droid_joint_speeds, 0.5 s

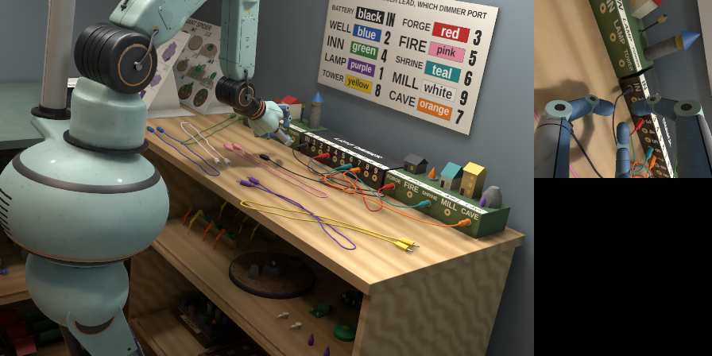R joints -17 40 131 2 -53 54, 531 167 73, 81 23 -54, 52 -72 47, 27, tips 0 -21 132, 19 10 133, -19 11 132. Torso joints 311. Base. Camera -437 -1158 539, 54 77 -34, 84 -54 11

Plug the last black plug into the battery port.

[0.41, -0.11, -0.14, -1.49, 0.39, 0.28, 0.81, 0.000, 0.000, 0.000, 0.000, 0.000, 0.000, 0.000, 0.000, 0.000, 0.000, 0.000, 0.000, 0.000]
